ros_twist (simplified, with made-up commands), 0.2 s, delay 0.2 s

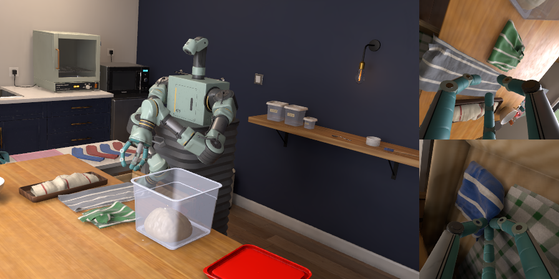R 405 35 790, 5 -64 -77, 3 77 -64, 4, tips 0 -12 146, 8 5 145, -8 5 145. L 599 253 1044, 47 10 -88, 42 85 32, 35, tips 0 25 147, 22 -13 147, -22 -13 147. Base. Camera 1530 1517 1579, -71 -66 -25, -70 71 9

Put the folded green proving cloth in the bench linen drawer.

right_twist: {linear: {x: 0.000, y: 0.002, z: 0.002}, angular: {x: 0.00, y: 0.00, z: 0.00}}
right_gripper: {position: 0.020}
right_thumb: {thumb_x: 0.000, thumb_y: -0.005, thumb_z: -0.001}
right_index: {index_x: 0.008, index_y: 0.004, index_z: -0.004}
right_middle: {middle_x: -0.010, middle_y: 0.006, middle_z: -0.002}
left_twist: {linear: {x: 0.000, y: 0.000, z: 0.000}, angular: {x: 0.00, y: 0.00, z: 0.00}}
left_gripper: {position: 0.035}
left_thumb: {thumb_x: 0.000, thumb_y: 0.000, thumb_z: 0.000}
left_index: {index_x: 0.000, index_y: 0.000, index_z: 0.000}
left_middle: {middle_x: 0.000, middle_y: 0.000, middle_z: 0.000}
cmd_vel: {linear: {x: 0.000, y: 0.000}, angular: {z: 0.00}}
